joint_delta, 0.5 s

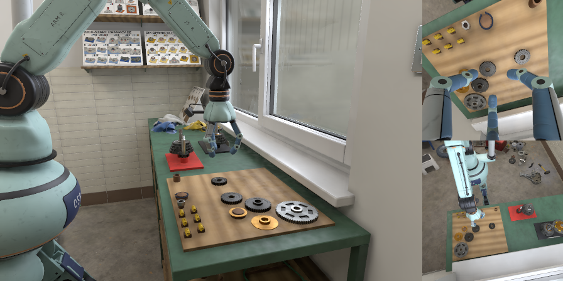R joints 0 28 103 1 42 -40, 482 -1 166, 0 1 -100, 78 63 1, 60, tips 0 -38 147, 33 19 146, -33 19 147. Torso joints 280. Base. Camera 257 -753 403, 25 93 -26, 97 -26 -2

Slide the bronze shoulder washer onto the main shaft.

R618601449517450344500t500501499i500501500m500500500 B500500500
